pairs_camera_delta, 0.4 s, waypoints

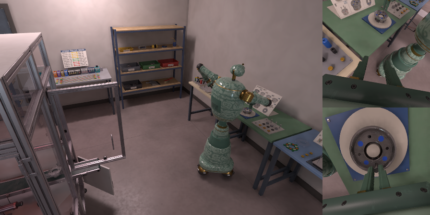R 1170 13 2543, -1 87 49, 93 -18 33, 12. L 760 -262 2760, 61 79 -8, -59 39 -71, 40. Base. Camera 2198, 0 -87 -49

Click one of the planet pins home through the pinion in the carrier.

R: position x=-1 y=+13 z=+8 rotation rx=+0.1 ry=+0.0 rz=+0.0 grip=-12 | L: position x=+0 y=+0 z=+0 | base forward=+0 left=+0 turn_left=+0.0
